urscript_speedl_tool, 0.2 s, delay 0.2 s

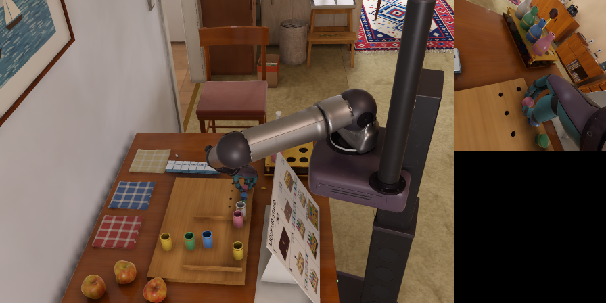R -12 1161 1292, 0 100 0, 83 0 56, 17, tips 15 31 124, 24 63 125, 6 63 125, -10 40 60, -21 40 54. Base. Camera 1200, -4 61 79, 100 7 0

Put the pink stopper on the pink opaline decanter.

speedl(in_tool([0.006, 0.026, -0.182, 0.00, 0.00, -0.67]), a=5)
rq_move(248)
set_thumb([0.000, 0.000, 0.000])
set_index([0.000, 0.000, 0.000])
set_middle([0.000, 0.000, 0.000])
set_ring([0.000, 0.003, -0.005])
set_little([-0.001, 0.003, -0.005])
set_base([0.000, 0.000, 0.00])
